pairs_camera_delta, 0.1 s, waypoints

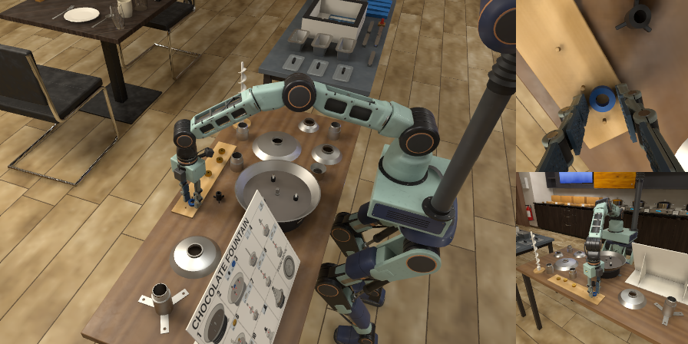R -225 92 1391, -4 72 69, 82 41 -39, 37. Base. Camera 1777, 4 -72 -69

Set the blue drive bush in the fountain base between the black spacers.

position x=+0 y=+0 z=+0 rotation rx=+0.1 ry=+0.0 rz=+0.5 grip=-12 | base forward=+0 left=+0 turn_left=+0.0
